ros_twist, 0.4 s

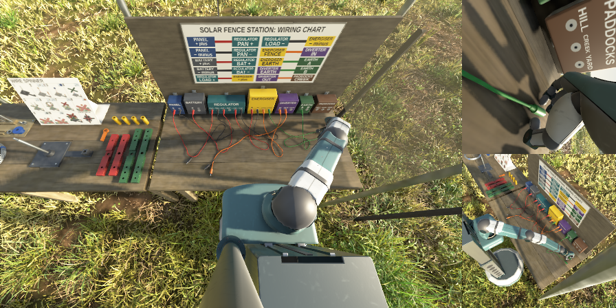R 641 -513 -1, -7 -46 -89, 99 -16 0, 16, tips 17 25 106, 17 69 108, 6 44 74. Base. Head 0 64. Camera 2 173 896, 44 0 -90, 0 -100 0

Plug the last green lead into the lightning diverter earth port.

twist: {linear: {x: 0.000, y: 0.000, z: 0.000}, angular: {x: 0.00, y: 0.00, z: 0.00}}
gripper: {position: 0.008}
thumb: {thumb_x: 0.002, thumb_y: 0.013, thumb_z: 0.000}
index: {index_x: 0.002, index_y: -0.021, index_z: 0.000}
middle: {middle_x: 0.000, middle_y: 0.000, middle_z: 0.000}
cmd_vel: {linear: {x: 0.000, y: 0.000}, angular: {z: 0.000}}
head: {pan: 0.00, tilt: 0.00}
